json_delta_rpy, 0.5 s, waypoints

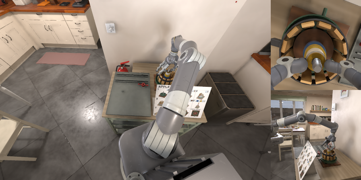R 596 -427 183, -15 8 -99, 15 99 6, 28, tips 0 -26 158, 30 113 167, 0 25 160, -30 108 170. Base. Camera 8 131 908, 55 -20 -81, -34 -94 0

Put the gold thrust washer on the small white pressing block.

{"arm": {"position": {"x": 0.2, "y": -0.1, "z": 0.5}, "grip": 0.52, "thumb": {"thumb_x": 0.0, "thumb_y": -36.1, "thumb_z": 21.3}, "index": {"index_x": 0.0, "index_y": 5.0, "index_z": -4.0}, "middle": {"middle_x": 0.0, "middle_y": 38.9, "middle_z": 20.1}, "ring": {"ring_x": 0.0, "ring_y": 11.4, "ring_z": -7.8}}}
